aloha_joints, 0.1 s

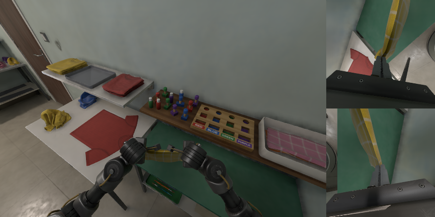R joints 12 8 -32 123 -24 -105 150, 469 -117 933, 53 -4 -85, 84 -6 53, 2. L joints 16 11 -40 121 -1 -100 -51, 486 103 934, 53 -4 -85, -85 7 -53, 3. Torso joints 829. Base. Head 0 41. Camera 134 0 1533, 75 0 -66, 0 -100 0
[0.278, 0.200, -0.701, 2.114, -0.021, -1.748, -0.893, 0.02, 0.214, 0.140, -0.562, 2.152, -0.411, -1.828, 2.610, 0.02, 0.829, 0.000, 0.000, 0.000, 0.001, 0.722]

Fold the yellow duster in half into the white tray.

[0.276, 0.205, -0.705, 2.107, -0.023, -1.737, -0.885, 0.04, 0.214, 0.149, -0.569, 2.145, -0.414, -1.816, 2.623, 0.04, 0.855, 0.000, 0.000, 0.000, 0.002, 0.721]
